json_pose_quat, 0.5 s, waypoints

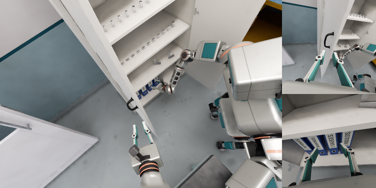R 776 -444 352, 61 -58 -54, -69 -72 -1, 86. L 783 192 1093, 27 -82 -50, -95 -31 0, 30. Camera 660 323 1689, 18 -44 -88, -98 -2 -19
{"right": {"position": [0.776, -0.444, 0.352], "rotation": [0.176, 0.814, -0.330, 0.444], "gripper": 0.086}, "left": {"position": [0.783, 0.192, 1.093], "rotation": [0.294, 0.701, -0.507, 0.407], "gripper": 0.030}}

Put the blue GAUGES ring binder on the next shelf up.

{"right": {"position": [0.823, -0.501, 0.326], "rotation": [0.200, 0.799, -0.366, 0.433]}}
